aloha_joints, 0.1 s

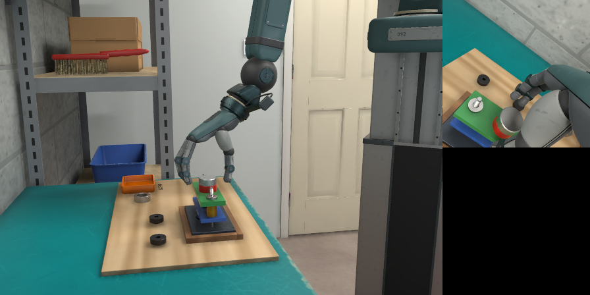R joints 39 64 105 -28 15, 500 -332 110, 14 8 -99, 63 -78 2, 64, tips 15 7 124, 24 86 125, 7 86 125. Torso joints 855. Base. Camera 1235 104 350, -86 -47 -21, -48 88 -1
[0.687, 1.124, 1.828, -0.496, 0.259, 0.67, 0.015, 0.007, 0.124, 0.024, 0.086, 0.125, 0.007, 0.086, 0.125, 0.855, 0.000, 0.000, 0.000]

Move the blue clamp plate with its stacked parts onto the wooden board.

[0.690, 1.229, 1.757, -0.525, 0.260, 0.67, 0.015, 0.008, 0.124, 0.024, 0.085, 0.125, 0.007, 0.086, 0.125, 0.855, 0.000, 0.000, 0.000]
